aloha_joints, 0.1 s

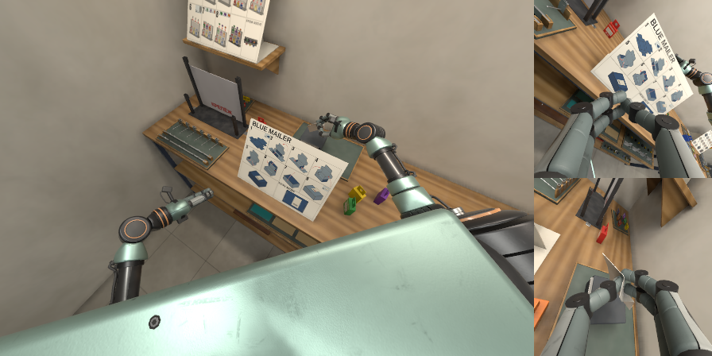R joints 7 39 88 68 -38 11, 642 -400 221, 84 28 -47, 54 -56 63, 0, tips 0 -5 144, 12 5 145, -12 7 146. L joints -16 15 116 69 -60 79, 444 111 192, 49 -77 -41, -35 -61 71, 0, tips 0 5 145, 12 -3 146, -12 -3 146. Torso joints 824. Base. Camera 118 -19 770, 50 -13 -86, -26 -97 0
[-0.284, 0.260, 2.028, 1.207, -1.042, 1.381, 0.00, 0.000, 0.005, 0.145, 0.012, -0.003, 0.146, -0.012, -0.003, 0.146, 0.117, 0.678, 1.530, 1.190, -0.666, 0.193, 0.00, 0.000, -0.005, 0.144, 0.012, 0.005, 0.145, -0.012, 0.007, 0.146, 0.824, 0.000, 0.000, 0.000]

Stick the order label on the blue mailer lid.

[-0.283, 0.258, 2.028, 1.206, -1.043, 1.382, 0.00, 0.000, 0.003, 0.144, 0.012, -0.002, 0.146, -0.012, -0.001, 0.145, 0.117, 0.678, 1.530, 1.191, -0.666, 0.192, 0.00, 0.000, 0.003, 0.139, 0.012, -0.002, 0.142, -0.012, -0.001, 0.143, 0.824, 0.000, 0.000, -0.004]
